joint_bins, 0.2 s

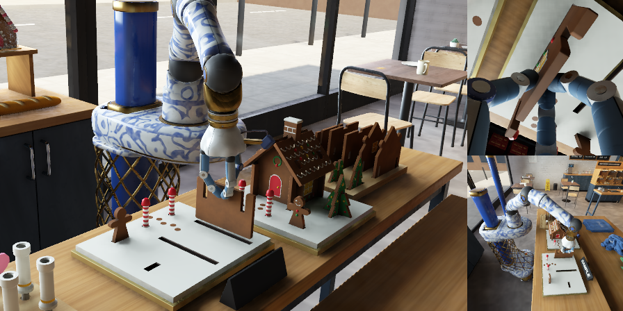R joints 47 50 14 65 -7 69 53, 511 -360 119, 0 8 -100, 2 -100 -8, 5, tips 0 -16 146, 8 5 144, -5 5 146. Torso joints 578. Base. Camera 1177 -1193 573, -58 75 -33, 78 63 6

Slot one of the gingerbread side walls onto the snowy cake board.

128 129 128 127 128 128 128 0 128 128 128 128 128 128 128 128 128 128 128 128 128
